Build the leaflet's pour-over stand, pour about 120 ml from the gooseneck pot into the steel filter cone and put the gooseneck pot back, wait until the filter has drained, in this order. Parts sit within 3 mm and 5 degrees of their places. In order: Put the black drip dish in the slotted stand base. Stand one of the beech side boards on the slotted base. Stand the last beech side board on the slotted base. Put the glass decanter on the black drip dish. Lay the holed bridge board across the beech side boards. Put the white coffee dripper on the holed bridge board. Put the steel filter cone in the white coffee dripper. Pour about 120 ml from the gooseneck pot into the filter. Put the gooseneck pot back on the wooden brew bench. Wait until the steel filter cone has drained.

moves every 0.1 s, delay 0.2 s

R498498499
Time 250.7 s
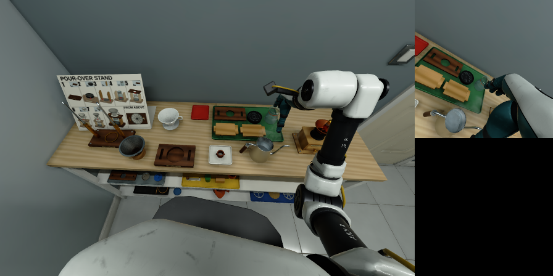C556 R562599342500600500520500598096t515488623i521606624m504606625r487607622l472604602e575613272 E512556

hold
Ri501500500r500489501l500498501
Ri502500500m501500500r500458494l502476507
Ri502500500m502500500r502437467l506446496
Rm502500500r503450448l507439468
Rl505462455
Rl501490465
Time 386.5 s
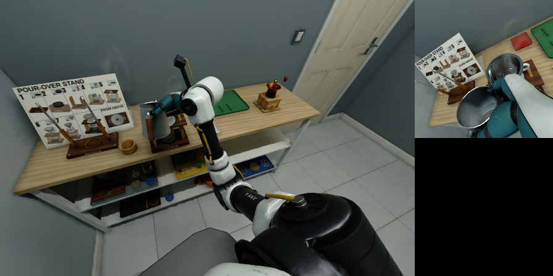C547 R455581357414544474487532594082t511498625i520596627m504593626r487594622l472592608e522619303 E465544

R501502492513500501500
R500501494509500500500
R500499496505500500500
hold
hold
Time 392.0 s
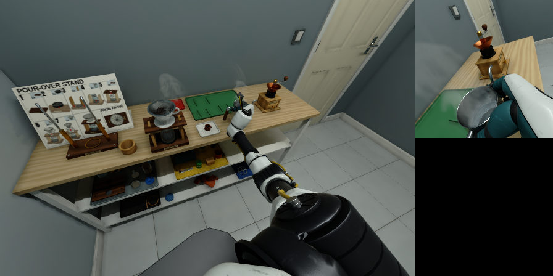C547 R550630437469548582593498536082t511498625i520596627m504593626r487593622l473593608e555612310 E465544

hold
Rt505537500
hold
hold
hold
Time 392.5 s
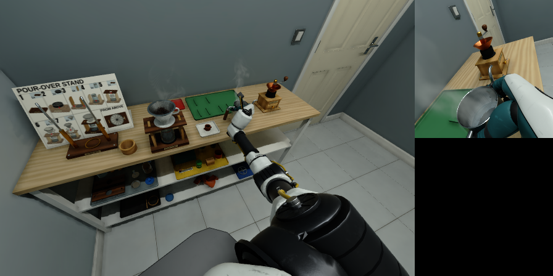C547 R551629437469548582593498536082t511498625i520596627m504593626r487593622l473593608e556612310 E465544

hold
hold
hold
hold
hold
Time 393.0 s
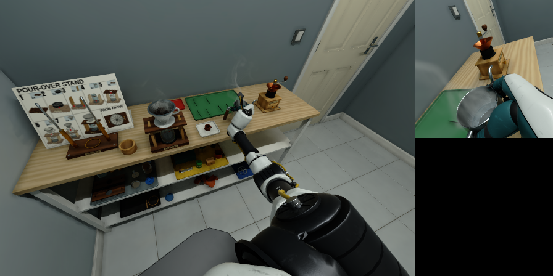C547 R551629437469548582593498536082t511498625i520596627m504593626r487593622l473593608e556612310 E465544

hold
hold
hold
hold
hold
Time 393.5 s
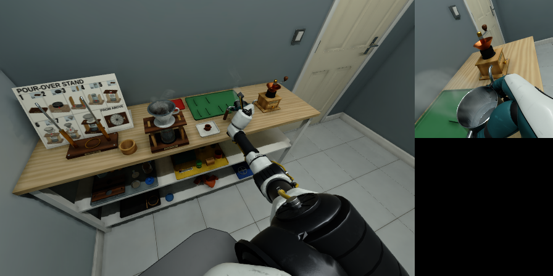C547 R551629437469548582593498536082t511498625i520596627m504593626r487593622l473593608e556612310 E465544

hold
R499500499
R499504499500500501500
R499508499500500502500
R499509499500500502500
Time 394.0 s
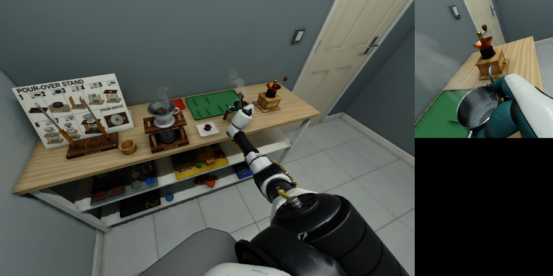C547 R551630437469548582593498536082t511498625i520596627m504593626r487593622l473593608e555612310 E465544

R500508499
R500505499
hold
hold
hold
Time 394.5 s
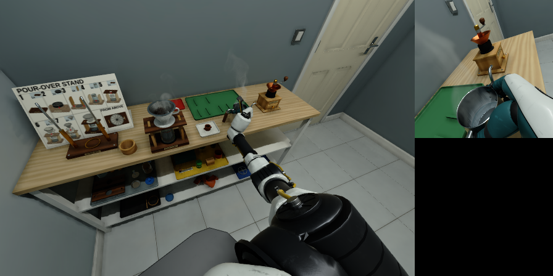C547 R550635438468548582593500536082t511498625i520596627m504593626r487593622l473593608e554613310 E465544

hold
hold
hold
hold
hold
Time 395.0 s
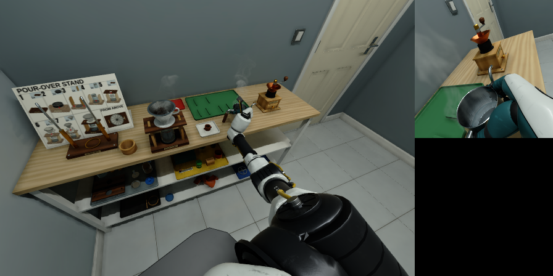C547 R550636438468548582593500536082t511498625i520596627m504593626r487593622l473593608e553613310 E465544

hold
hold
hold
Rt505535500i501487502m500490499
R499498498t502517502i500494501m500495500r500498500l500501500
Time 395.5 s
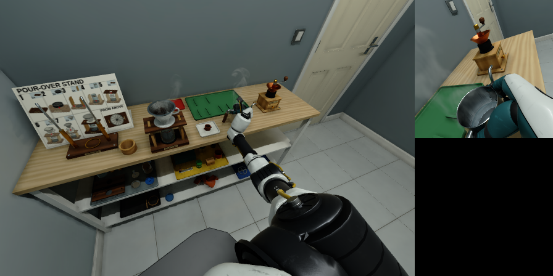C547 R550636438468548582593500536082t511498625i520596627m504593626r487593622l473593608e553613310 E465544

Rt500499500i500501500m500501500r500501500
Rt500498500i500502499m500503500r500503500l500502499
R500497498t500497500i500505499m500505500r500505500l500504498
Rt502496499i500509497m500512500r500509500l500510495
Rt504494499i501512495m500510500l499509495
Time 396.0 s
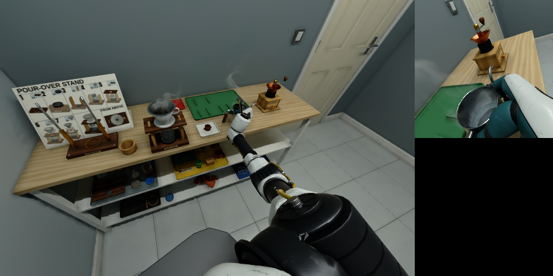C547 R550636438468547582593500536087t511494624i520597627m504595626r487595622l473594607e553613310 E465544

Rt505493498r500507500
Rt505495499i501504499
Rt505497499l500501500
Rr501501500
R500496496500501500500
